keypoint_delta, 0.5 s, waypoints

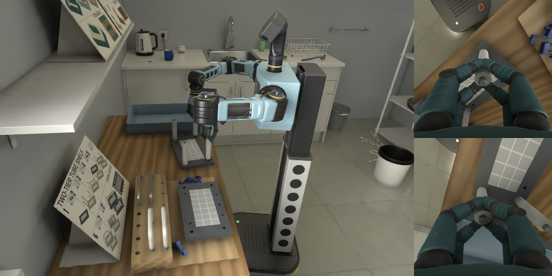R -48 710 1494, -2 100 -1, -83 -2 -56, 0, tips 19 -5 130, 19 4 131, -19 4 131, -19 -5 131. L 25 710 1254, 2 100 1, -55 1 -84, 0, tips 19 4 130, 19 -5 131, -19 -5 130, -19 4 130. Base. Camera 859, 1 49 87, 100 -2 0

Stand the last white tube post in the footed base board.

R500503500t499527481i500460464m500460465r500540465 L500502500498501497502501505t500473481i500541464m500538467r500461467 B500500500
